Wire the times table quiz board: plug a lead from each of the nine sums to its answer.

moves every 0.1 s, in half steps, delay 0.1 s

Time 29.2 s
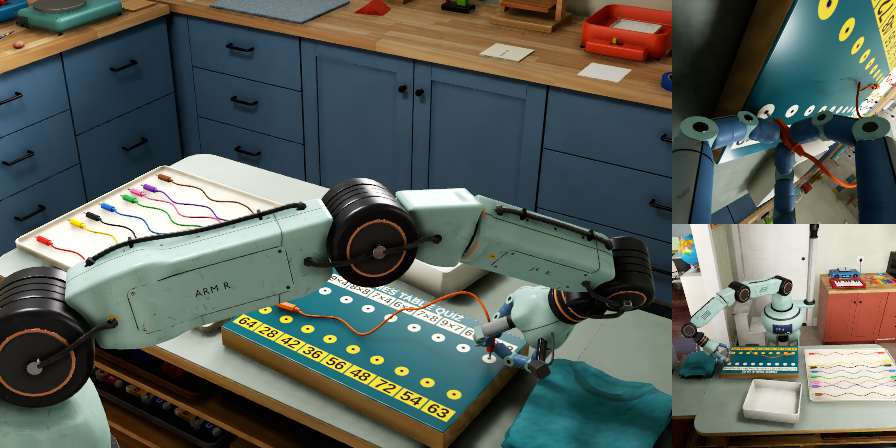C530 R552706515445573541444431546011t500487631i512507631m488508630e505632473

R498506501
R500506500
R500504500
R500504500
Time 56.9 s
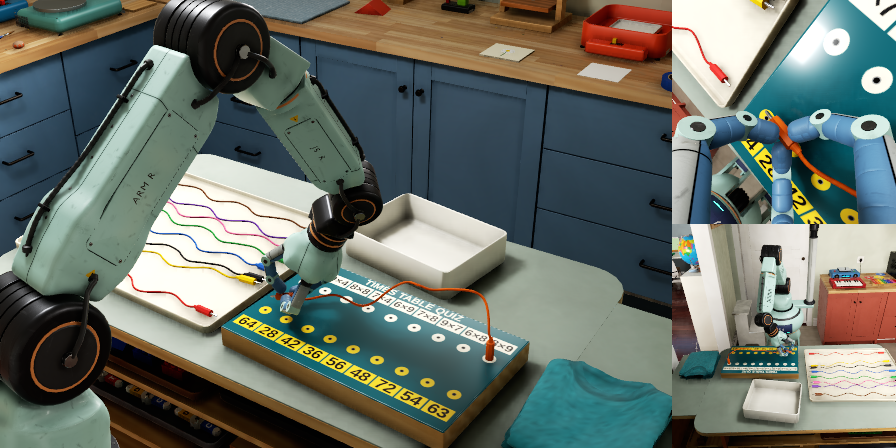C530 R477706551456586524576550459011t500487630i513505630m487505630e463584499

R502494499498500496500
R504486498497500495500
R503488496498500496500
hold
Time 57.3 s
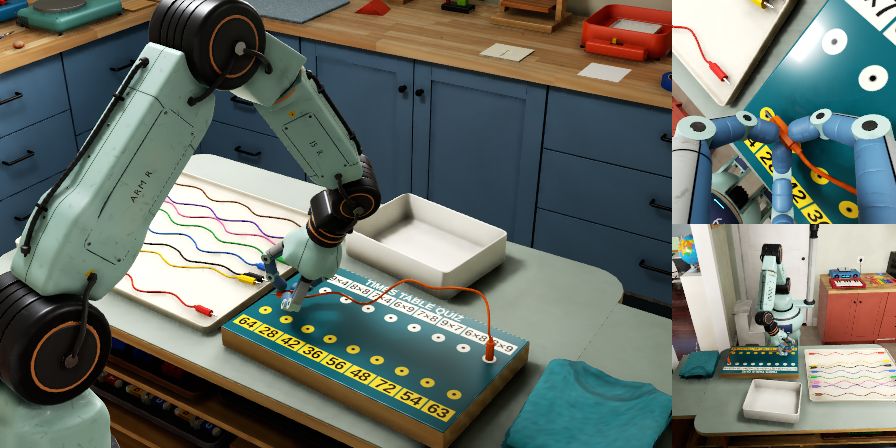C530 R477705551458588523577548459011t500487630i513505630m488505630e462582498

hold
hold
hold
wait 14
R513474486492500486500
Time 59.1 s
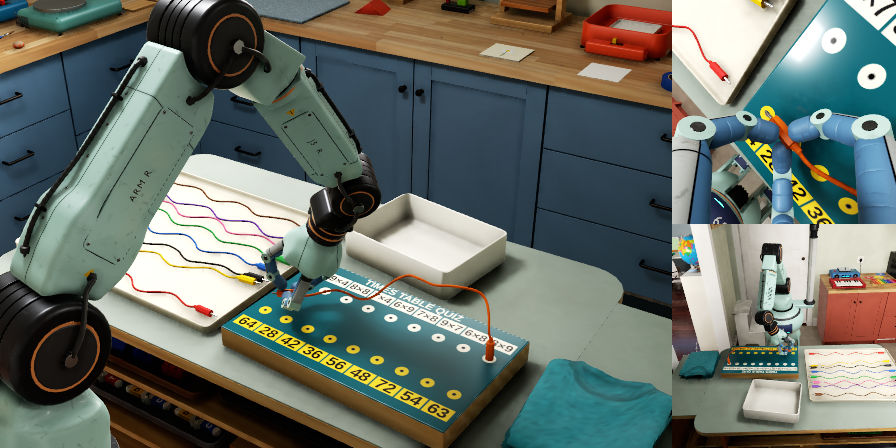C530 R477704551458588522577548459011t500487630i513505630m488505630e462582498

R528446471484500470500
R536430458478500460500
R546428450474500452500
R557432442472500447500
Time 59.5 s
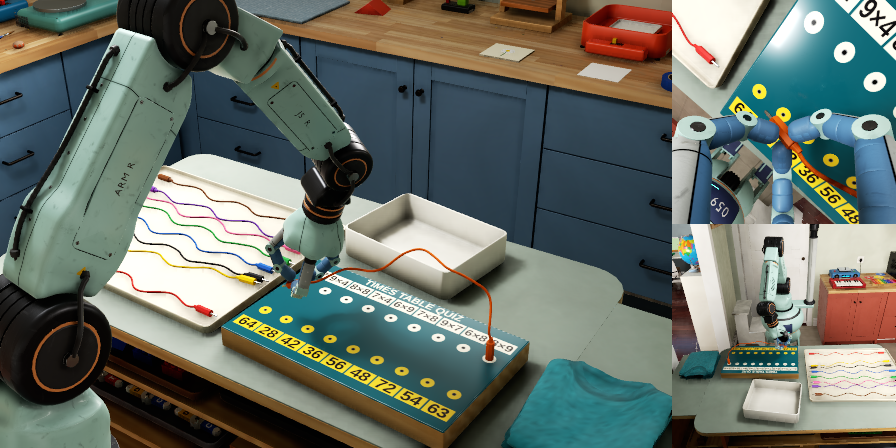C530 R483695545475596514585528455011t500487630i513505630m488505630e454573492

R565448435470500448500
R572468432470500448500
R578486426469500446500
R578504421468500445500
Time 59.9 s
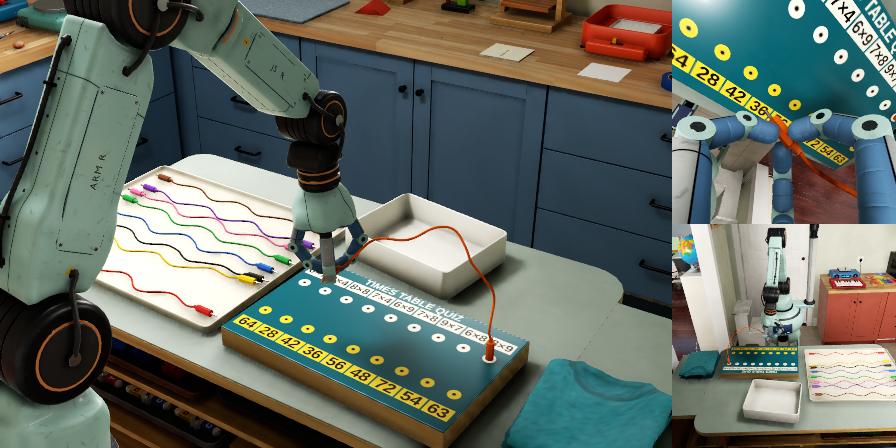C530 R498683531514599493587485453011t500487630i513505630m488505630e444566484

R572516427472500447500i497500499
R563530439475500454500
R550542453480500463500
R532552471486498474500
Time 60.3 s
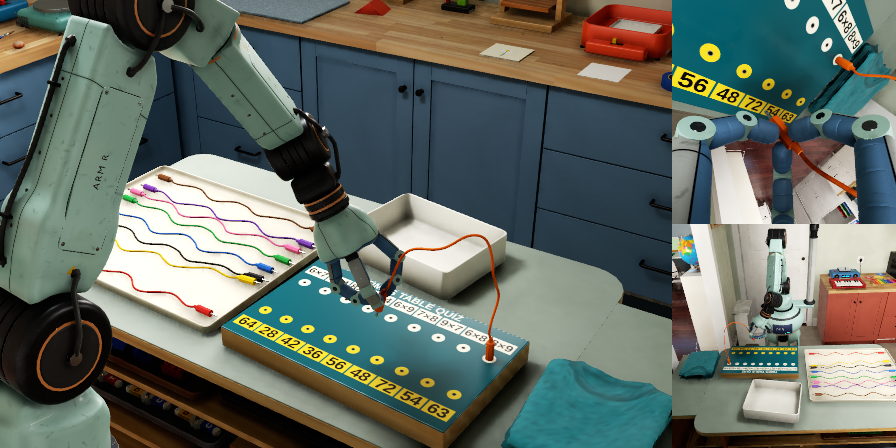C530 R515686514549583474573445460011t500487630i513506630m488505630e446568487

R517556482490498485500
R508554489493500492500
R503548496
R500534500
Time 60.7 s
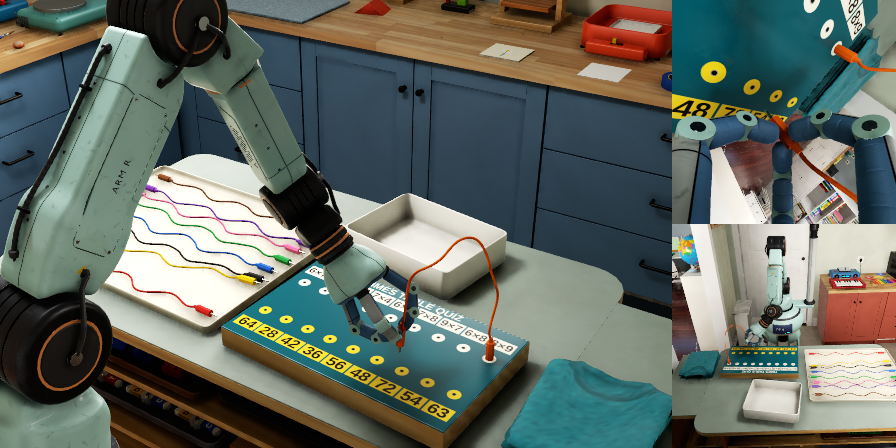C530 R520697510559574468565433465011t500487630i513506630m488505630e453575496

R500520500
R499510498
hold
R500500500
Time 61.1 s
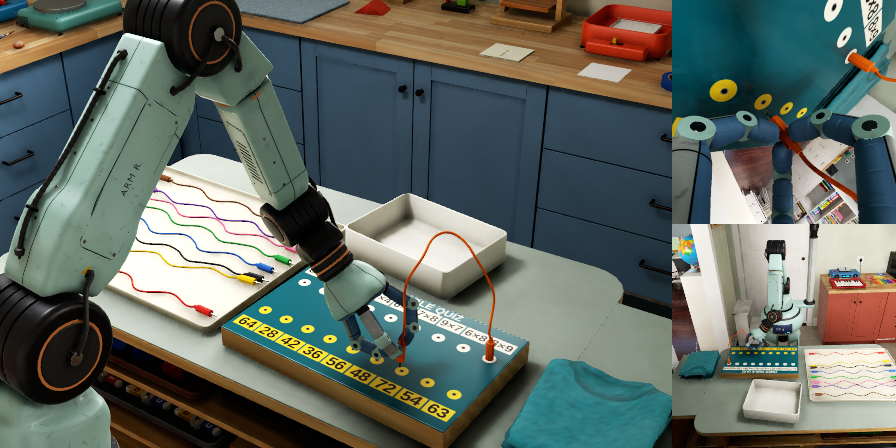C530 R520703510560574468565432466011t500487630i513506630m488505630e456578499

hold
hold
R501500502
R501504506
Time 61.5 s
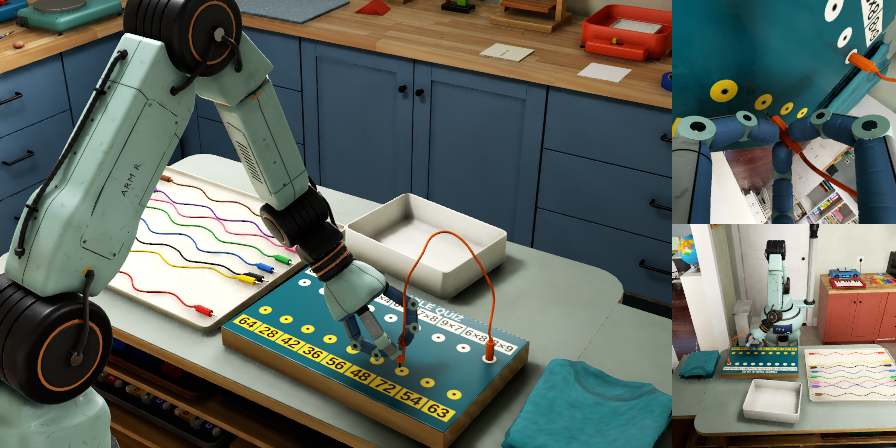C530 R521703510560574468565432466011t500487630i513506630m488505630e456578499

R502506508497500499500
R503506505
hold
R502504499
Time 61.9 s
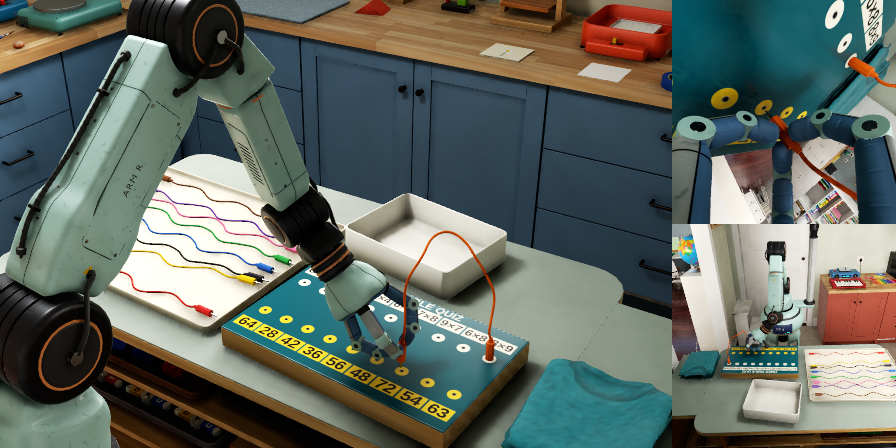C530 R521704511560573467565432466011t500487630i513506630m488505630e456580500

R502506499
hold
R499504498
R499504498
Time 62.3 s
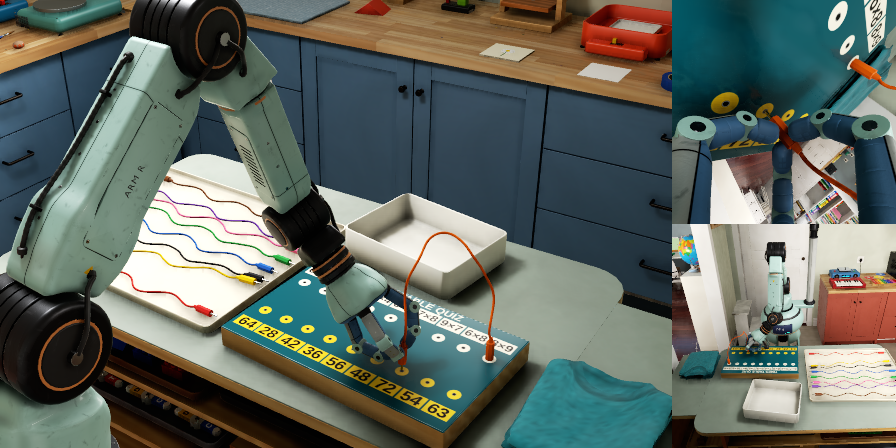C530 R521705511560573467565432466011t500487630i513506630m488505630e457581501

R500504500
R501504502
R500504500
hold
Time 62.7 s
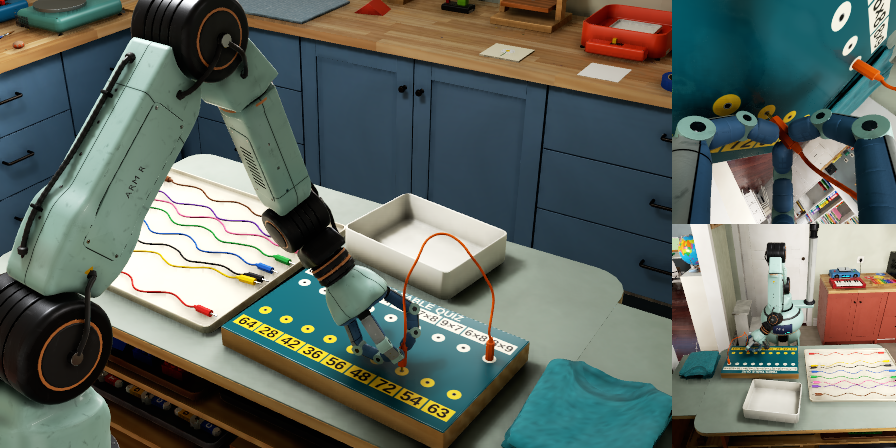C530 R521705511560573467565432466011t500487630i513506630m488506630e457581501

R500502500
hold
hold
hold
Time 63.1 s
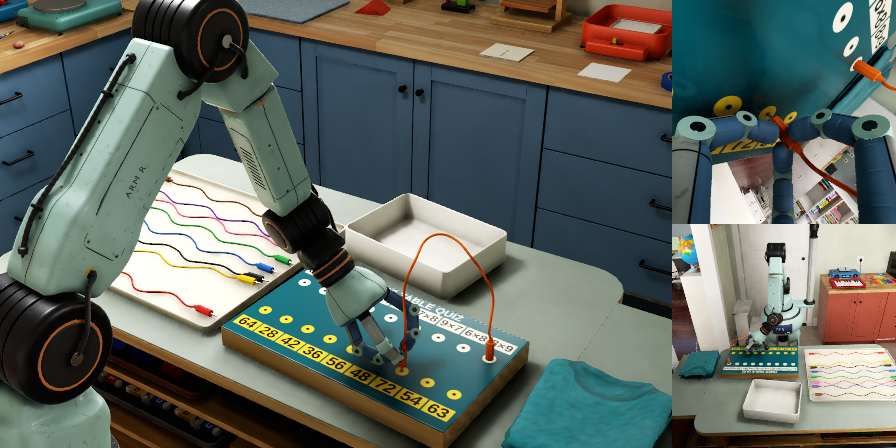C530 R521706511560573467565432466011t500487630i513506630m488506630e457581501

R500502500502498508500
R500502500504496516500t500499501i498501500m501501500
R499500498507492526500t500500501i497500499m503500499
R499502498509488534500t500501500i497499498m503499498
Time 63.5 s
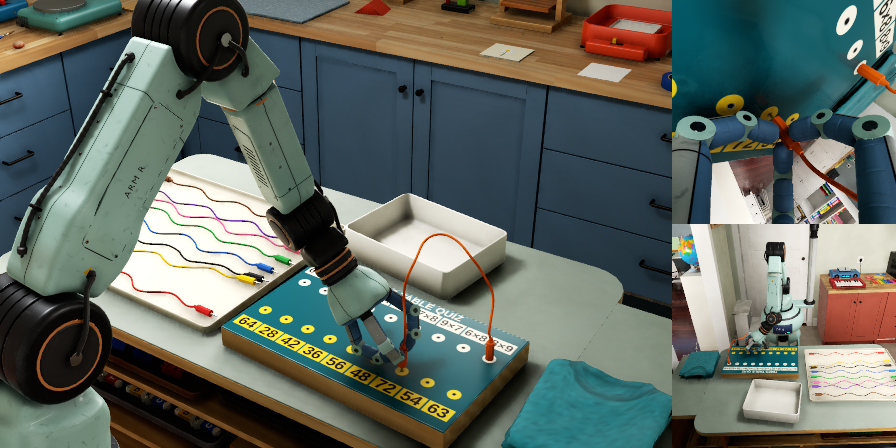C530 R521706511556577469569436466012t500486630i513506631m488506631e458580499

R502502499509486534500t500501499
R503502501511486533500
R503502501511486533500
R502502499511486528500
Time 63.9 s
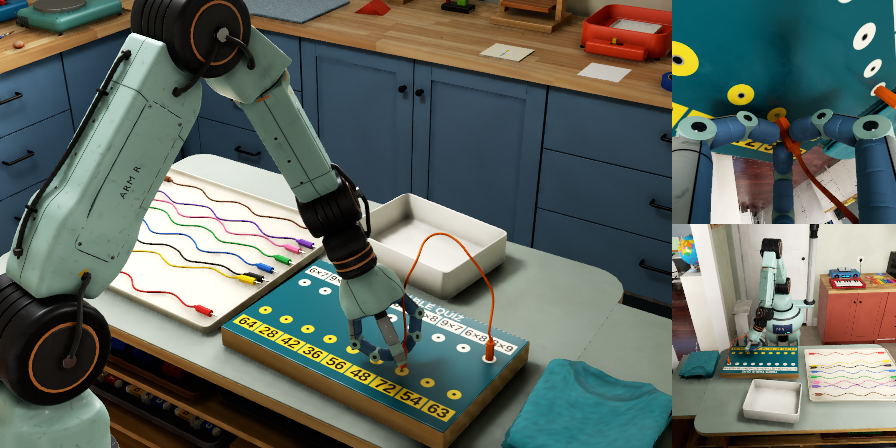C530 R520707511537590479586458470012t500487630i513506630m487506630e459577493

R502502499511486528500
R500502500511486528500
R500504500513486529500t500501500i495499498m505499498
R500504500513484529500
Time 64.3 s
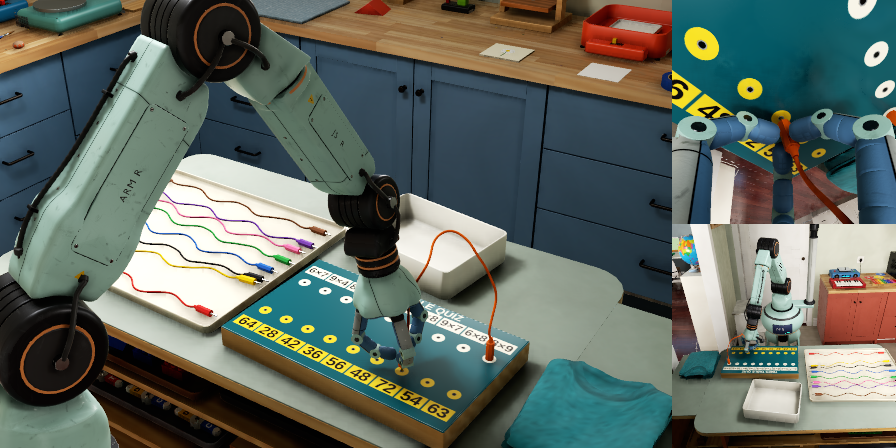C530 R520707511518598490595480477012t500487630i513506630m487506630e462576488

R499504498511486524500
R500504500509492516500t500501500m505498498
R498504501506496511500
Ri495499499m506498498
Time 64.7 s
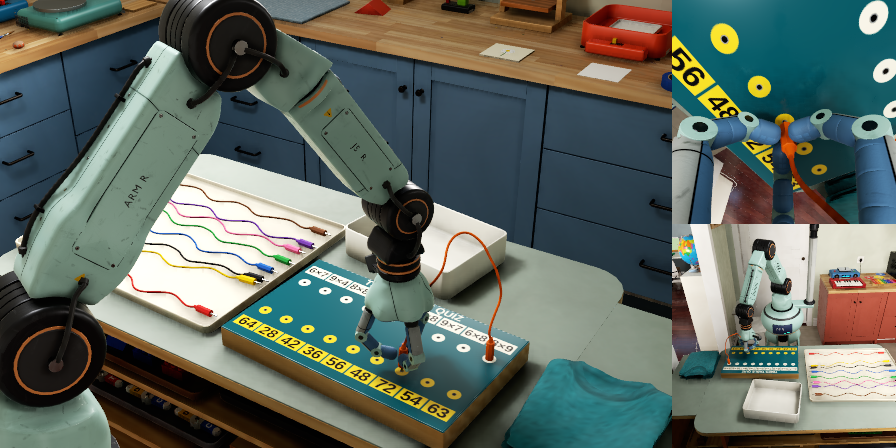C530 R520707511502600499599498485010t500488630i513505630m487506630e467578486

Rt500501500
hold
Ri495499498
hold
R498502501t500498501i498501500m503500499
R499500498t500496503i500502502m500502501
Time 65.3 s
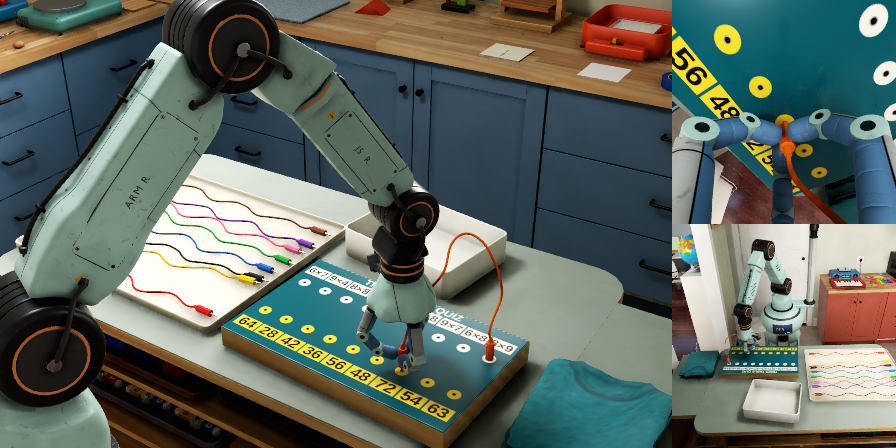C530 R520707511500600500599500486009t500489630i512505630m487505631e468578485

Rt500495502i502503502m499503501
R501502497t500496502i502503502
Ri501503501m499502501
R502502499i501501501
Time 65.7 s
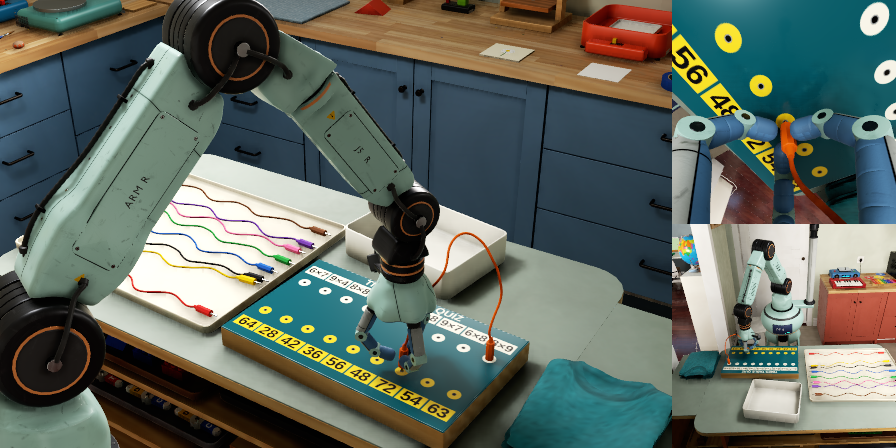C530 R520707511500600500599500486015t500484632i514507632m486508632e468578485

hold
Ri500499500
Rm500499500
hold
Rt500505500i495497500m504497500
R502500499
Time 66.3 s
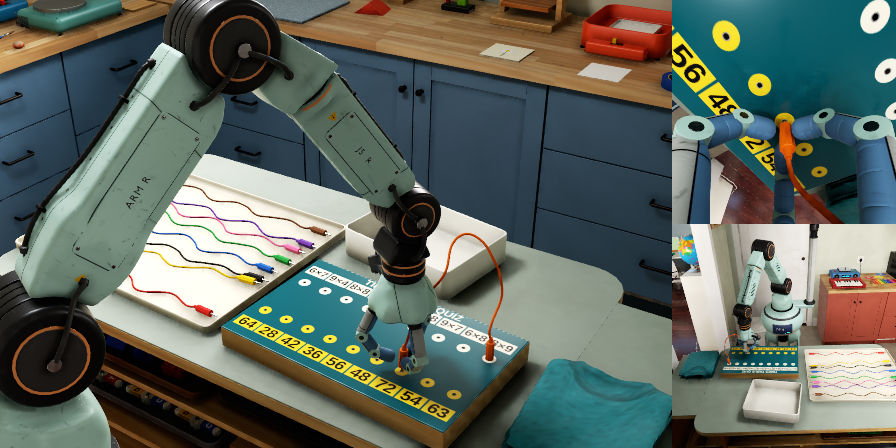C530 R520708510500600500599500486017t500483633i514508633m486508633e468578485

Rt500505500i495497500m505498500
R502502499t500505500i500501499m500501500
R500506500t500502498i495498496m505498497
R500512500t500509492i484492487m515492488
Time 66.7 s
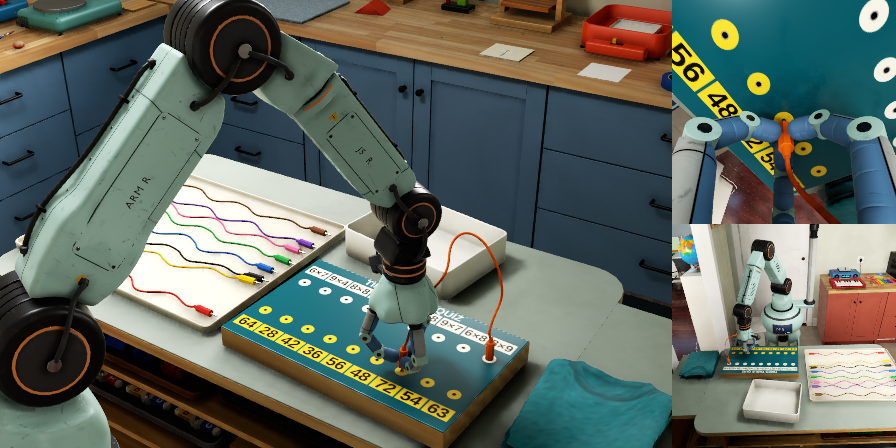C530 R521707510500600500599500486009t500489633i512506634m488506634e468579485

R500516500t500516486i476486478m524486478
R500520500t500519485i473485474m526486474
R500522500m526486475
R500526500
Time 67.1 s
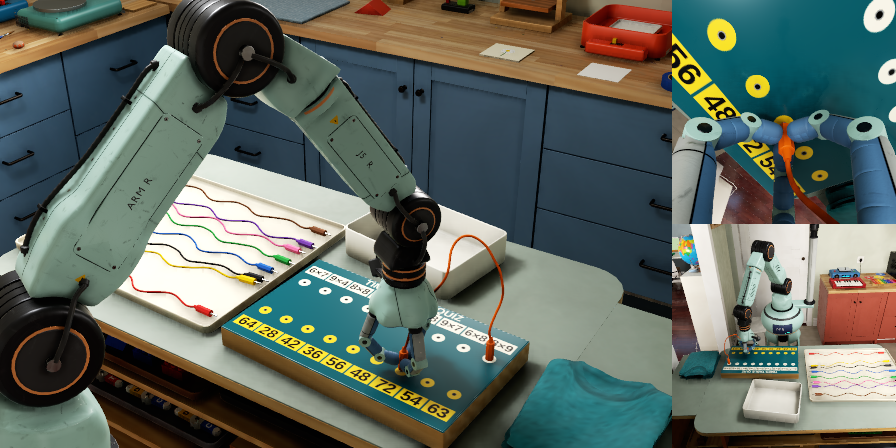C530 R520709510500600500599500486007t500490631i511506632m489506632e469580486

R502524499
hold
hold
R502510499
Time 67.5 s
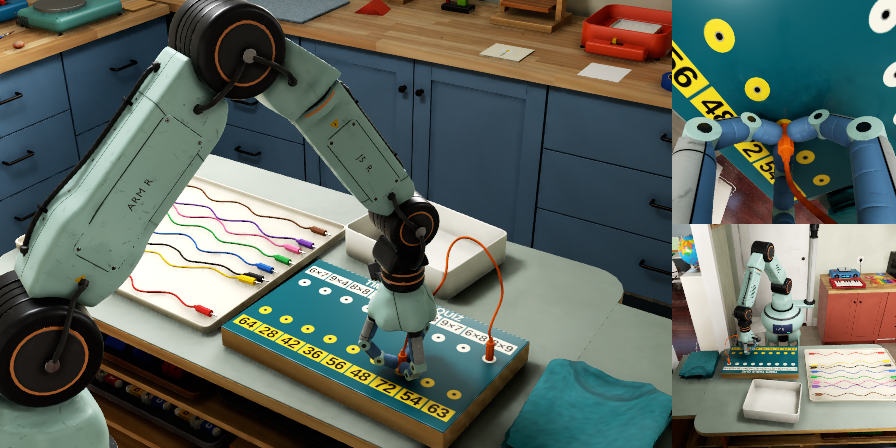C530 R520711510500600500599500486008t500490631i511505632m489506631e470580486

R500502500
R500496500
R500494500
R500494500
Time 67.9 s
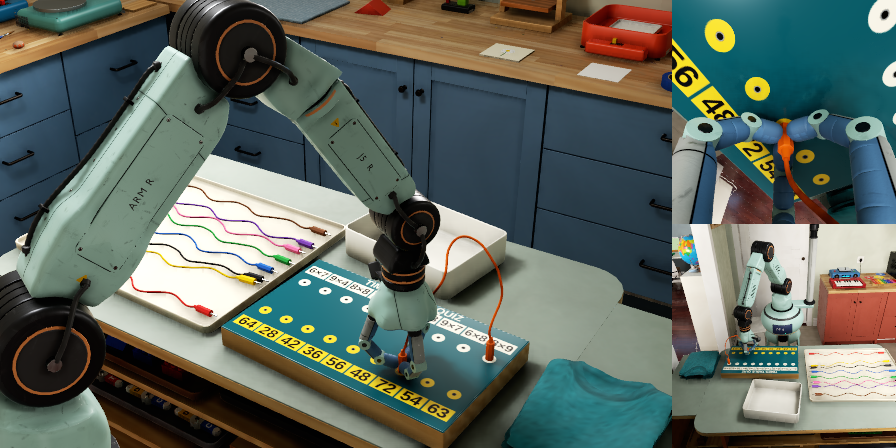C530 R520710510500600500599500486007t500490632i511505633m489506632e469580486

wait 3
R500494500
R500492500
R500490500
hold
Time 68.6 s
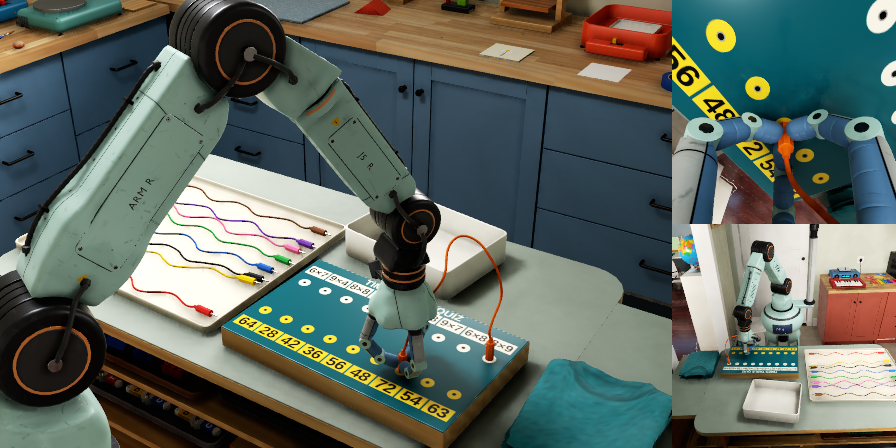C530 R520710510500600500599500486007t500490633i511505634m489506633e469580486

hold
hold
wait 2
R499494498
R499490498
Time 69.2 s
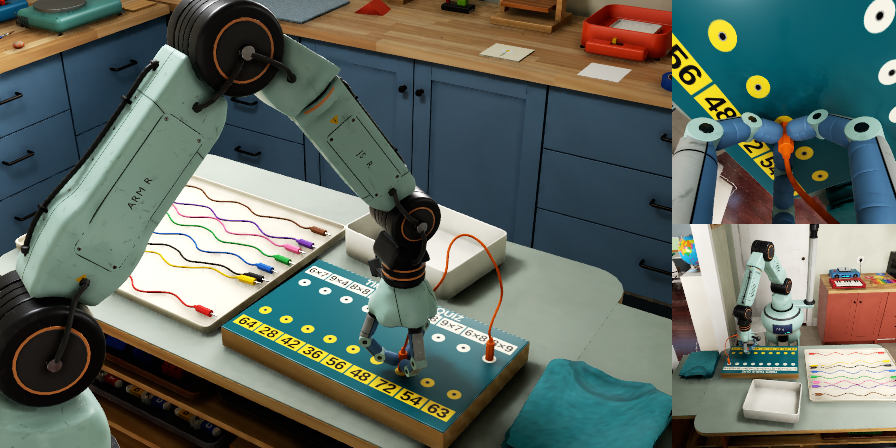C530 R520709510500600500599500486007t500490633i511505634m489506633e469579486

R499490498
R499494498
R500496500
hold
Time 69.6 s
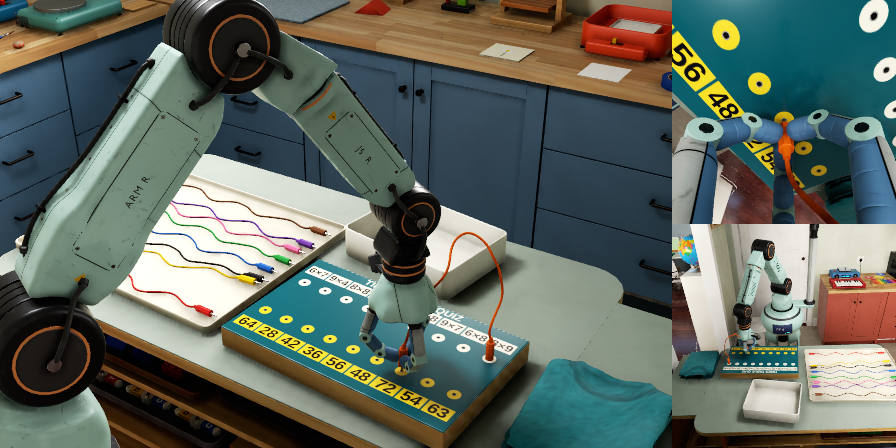C530 R520707510500600500599500486007t500490633i511505634m489506633e468578485

hold
hold
hold
R500502500
R500504500
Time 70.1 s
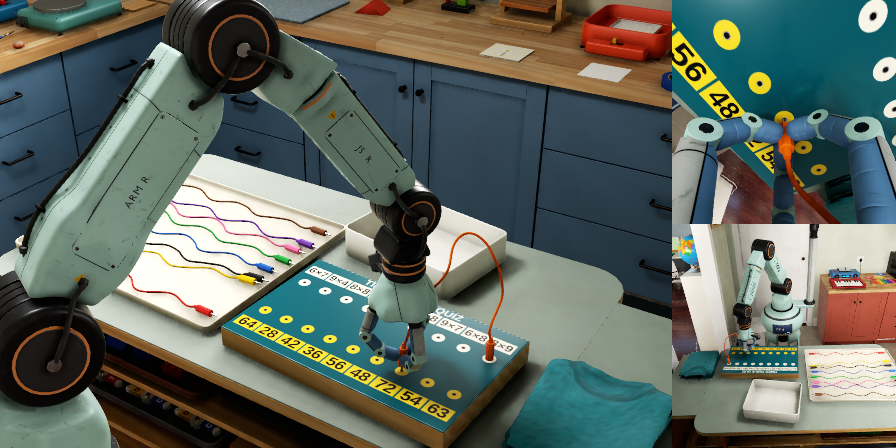C530 R520707510500600500599500486007t500490633i511505634m489506633e468578485

R500506500
hold
hold
hold
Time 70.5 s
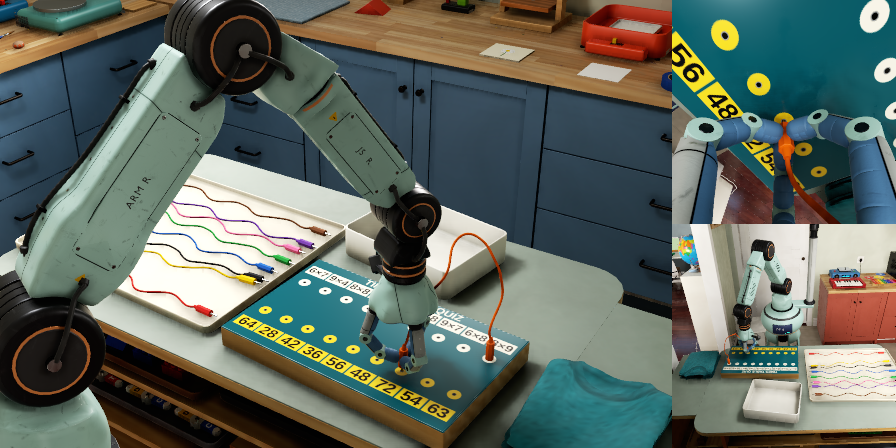C530 R520708510500600500599500486007t500490633i511505634m489506633e468579485

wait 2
R499506498
R499510498i473486472m526486473
R500514500
R500514500
R502516499
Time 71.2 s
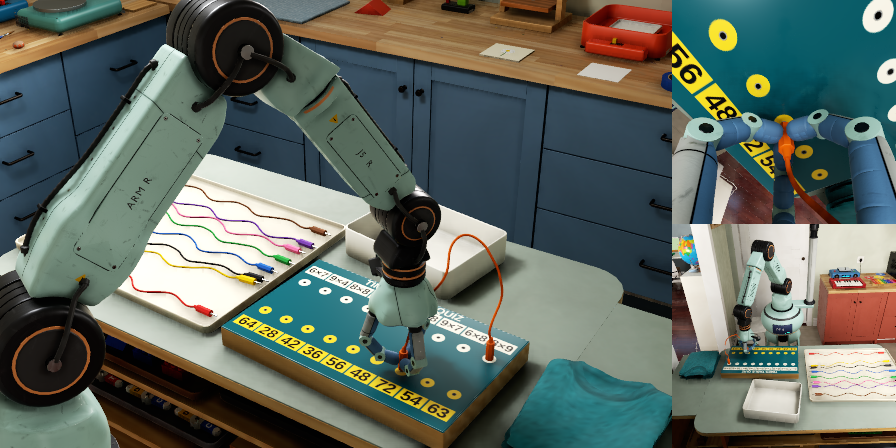C530 R520709510500600500599500486007t500490633i511505633m489506633e469579486

R502518499t500520483i472485472m527485473
R502520499
R502520499
hold
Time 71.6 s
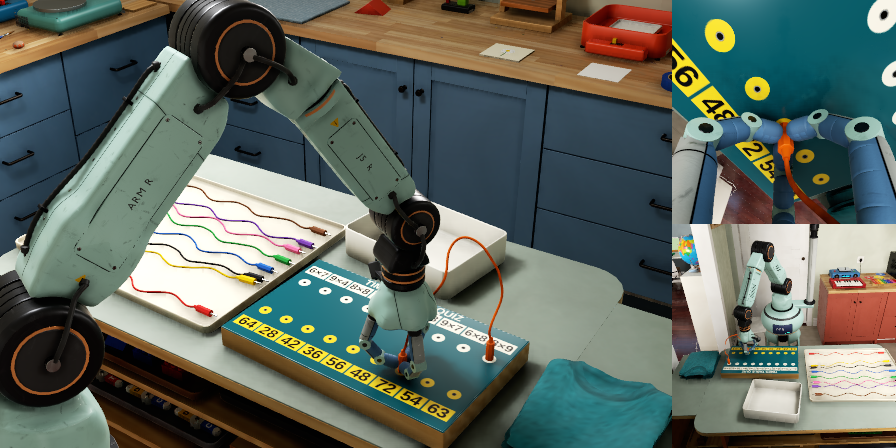C530 R520710510500600500599500486007t500490632i511505633m489506633e469580486

R502520499
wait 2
R502510499
R499500498
R499494498
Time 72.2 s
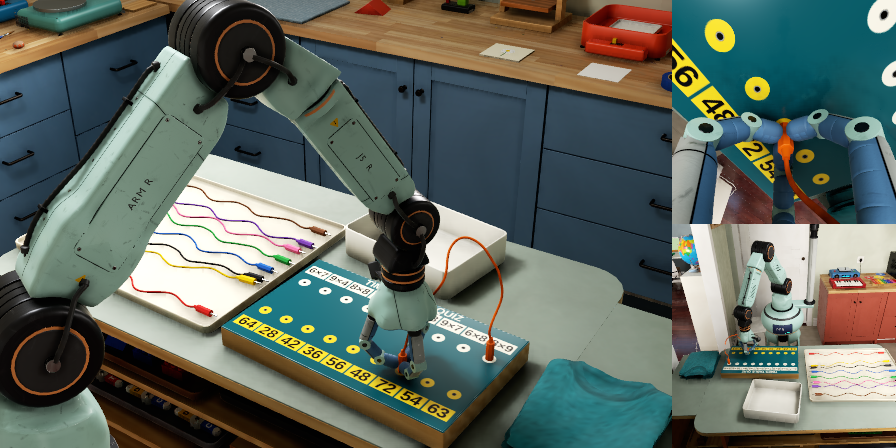C530 R520710510500600500599500486007t500490633i511505633m489506633e469580486

R499492498500500500500
R500492500
R500492500
hold
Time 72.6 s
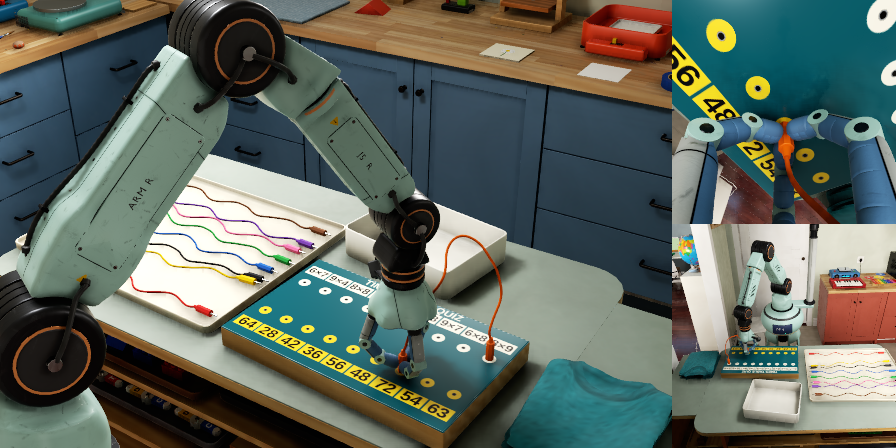C530 R520710510500600500599500486007t500490633i511505634m489506634e469580486

hold
hold
R500494500
hold
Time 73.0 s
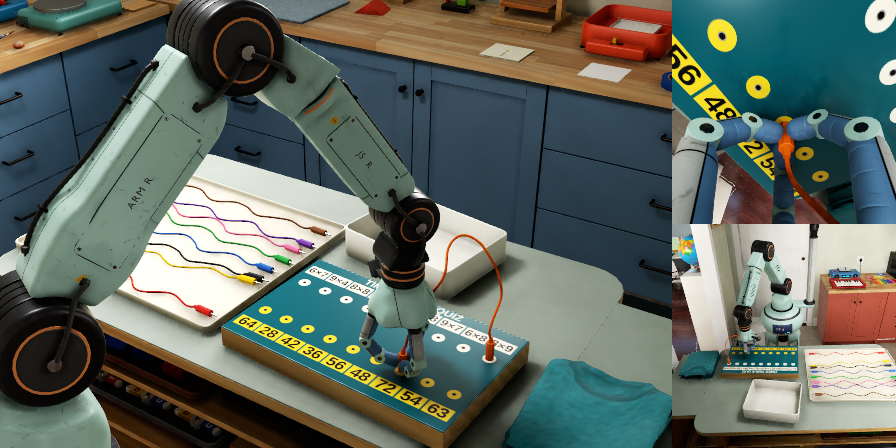C530 R520709510500600500599500486007t500490633i511505634m489506634e469579486

hold
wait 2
R500500500
R500502500
R500500500
